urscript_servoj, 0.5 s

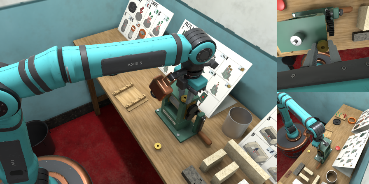R joints 24 7 85 0 88 160, 679 -269 223, 0 0 -100, -7 -100 0, 26. Camera 226 -553 800, 43 53 -73, 77 -64 0
servoj([0.4102, 0.1281, 1.4780, -0.0025, 1.5304, 2.7997])
rq_move(194)

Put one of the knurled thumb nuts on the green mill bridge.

servoj([0.4107, 0.1293, 1.4773, -0.0018, 1.5312, 2.8000])
rq_move(159)
